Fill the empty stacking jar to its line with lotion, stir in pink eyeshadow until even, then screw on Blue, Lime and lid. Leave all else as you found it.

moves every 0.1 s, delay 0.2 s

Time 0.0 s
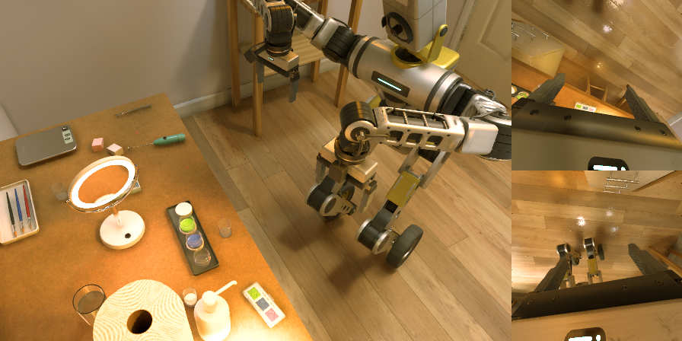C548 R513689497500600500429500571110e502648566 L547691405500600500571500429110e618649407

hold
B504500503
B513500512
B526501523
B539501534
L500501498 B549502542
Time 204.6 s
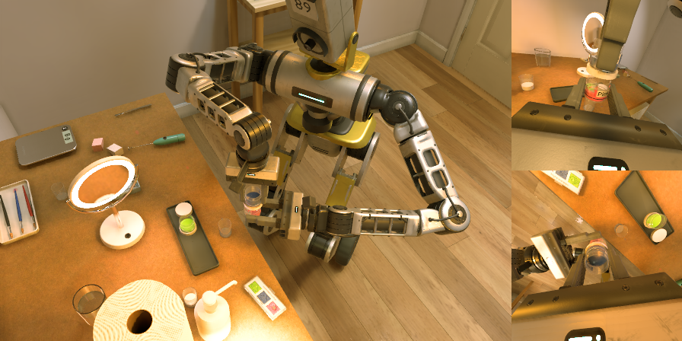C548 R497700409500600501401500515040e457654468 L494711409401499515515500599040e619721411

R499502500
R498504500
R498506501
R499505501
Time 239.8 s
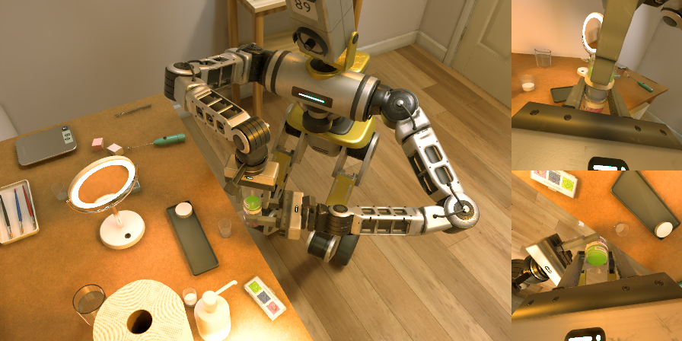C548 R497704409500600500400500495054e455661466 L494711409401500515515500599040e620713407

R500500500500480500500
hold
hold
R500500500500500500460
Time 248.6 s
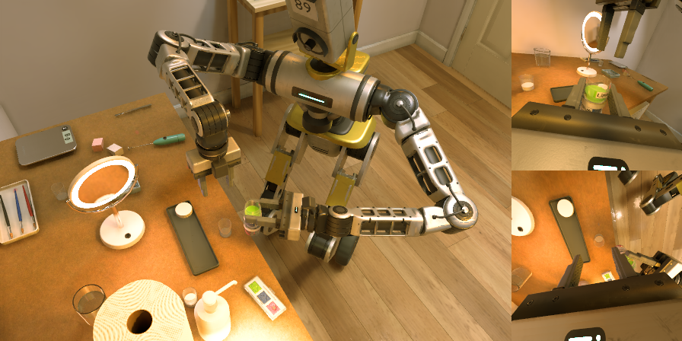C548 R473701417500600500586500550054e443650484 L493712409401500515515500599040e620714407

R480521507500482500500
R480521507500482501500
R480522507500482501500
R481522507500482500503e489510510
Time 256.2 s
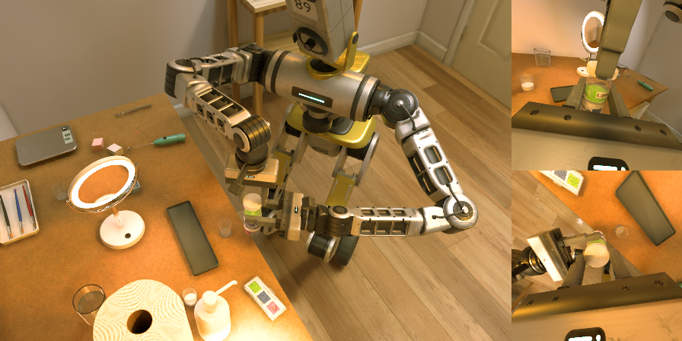C548 R497703409500600500401500515044e455658467 L493712409401500515515500599040e620714407

R500505500
R500505500
hold
hold
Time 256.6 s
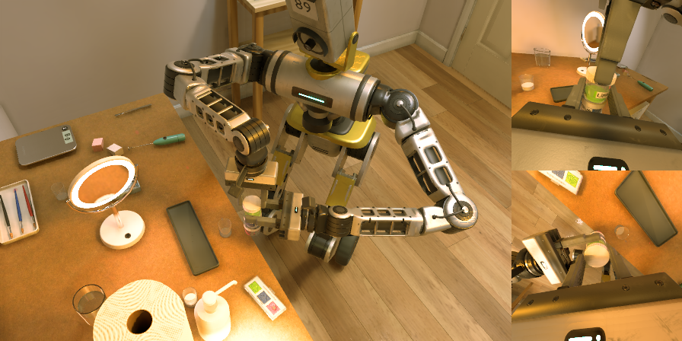C548 R497705409500600500401500515044e454659467 L493712409401500515515500599040e620714407

R500502500
hold
hold
hold
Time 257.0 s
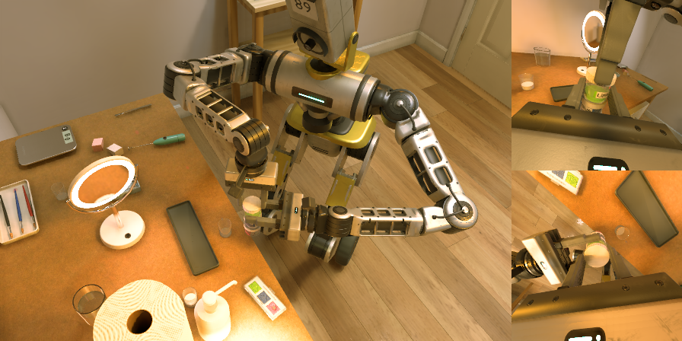C548 R497705409500600499401500515044e454659467 L493712409401500515515500599040e620714407

hold
hold
R500502501
Re501497501
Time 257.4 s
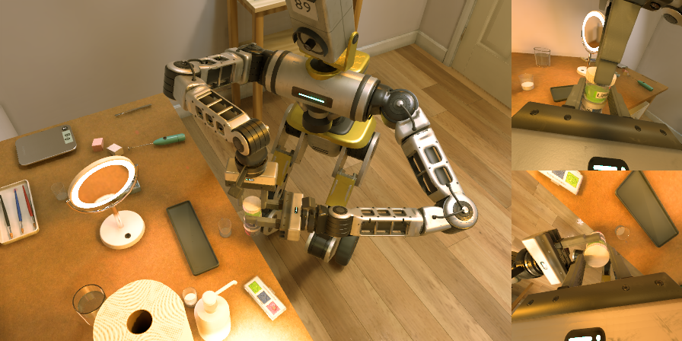C548 R497705409500600499401501515044e454659467 L494712409401500515515500599040e620714407

hold
R499502500
hold
R500502499
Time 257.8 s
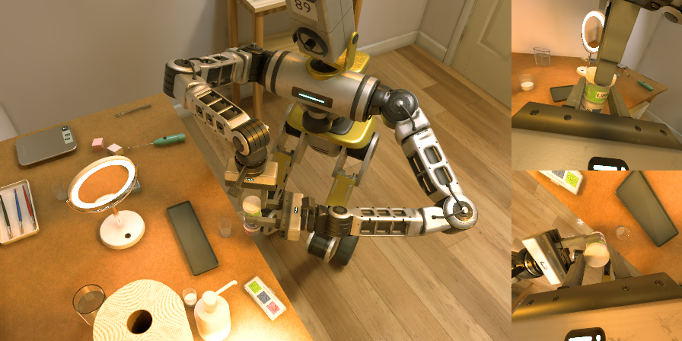C548 R496705409501600499401501515044e455658467 L493712409401500515515500599040e620714407

hold
hold
R500503501
hold
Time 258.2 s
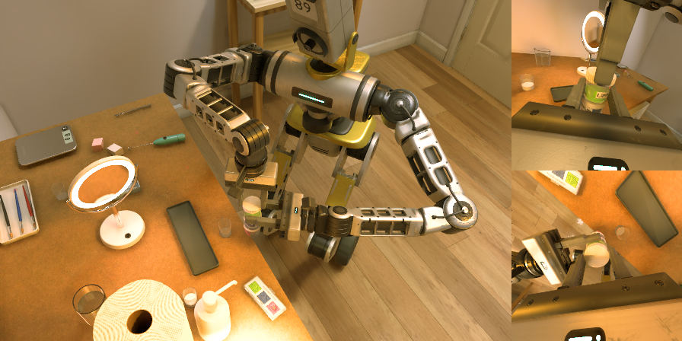C548 R497705409501600500401501515044e455658467 L493712409401500515515500599040e620714407

hold
hold
hold
R500501500501522501500
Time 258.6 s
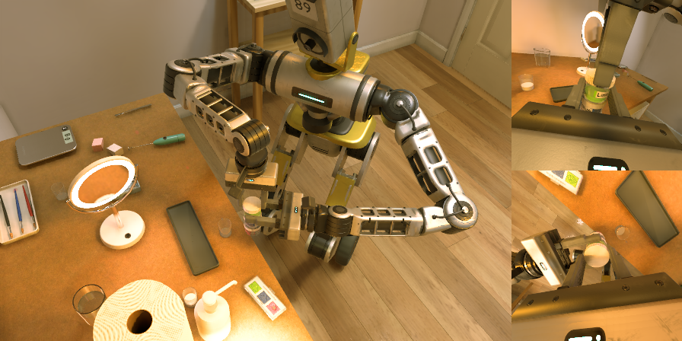C548 R497706409500600499401500515044e455658467 L493712409401500515515500599040e620714407

R500501500501544501500
R500501500500552500500 L500499500
R499501501500553500500 L500499500500499500500
R500501501500553500500e503489503
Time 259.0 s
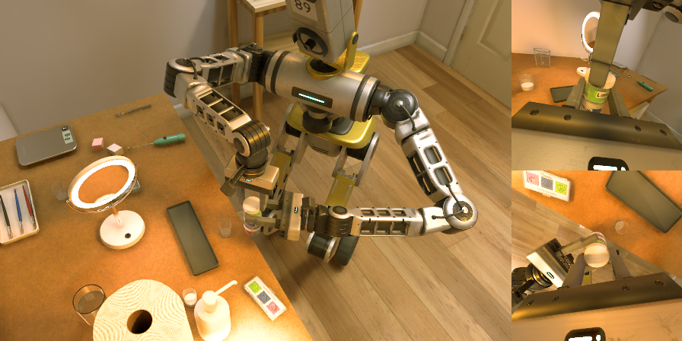C548 R497706409500600500416500554044e455657468 L493712409401500515515500599040e620714407

R500501500500553501500 L500499500500500500500
R500501500501553501500
R500501500501553500500
R500501500500553500500
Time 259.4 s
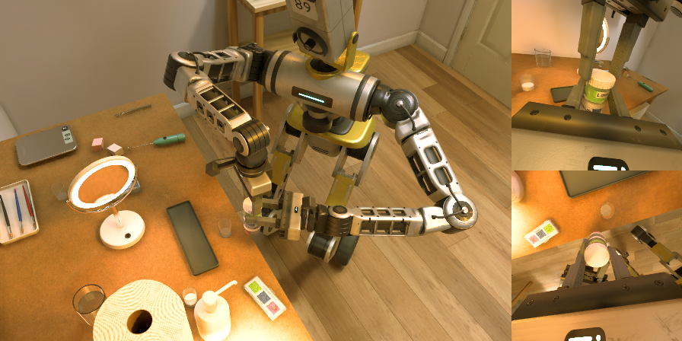C548 R497705409500600500480500598044e457653469 L493711409401499515515500599040e620715407

R500501500500553500500e506488503
R500501500501553500500
R500500500501553500500
R500500500501553500500
